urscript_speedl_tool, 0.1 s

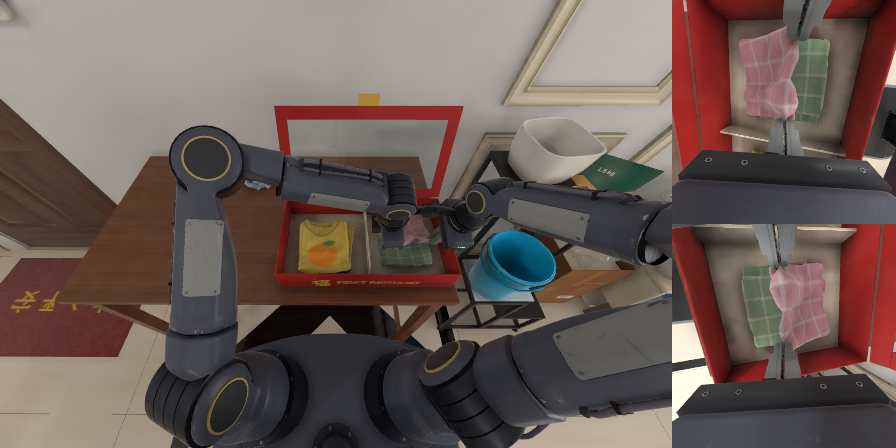R 258 562 354, -12 97 22, 1 -22 98, 2. L 139 567 361, 12 97 22, -1 22 -98, 2. Base. Head 0 54. Camera 650, 0 81 58, 100 0 0

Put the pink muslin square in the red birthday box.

speedl(in_tool([0.008, -0.034, 0.010, -0.08, 0.03, 0.00]), a=5) # right
rq_move(255) # right
speedl(in_tool([-0.001, 0.025, 0.012, 0.03, -0.02, 0.01]), a=5) # left
rq_move(254) # left
set_base([0.000, 0.000, 0.00])
set_head([0.00, 0.00])
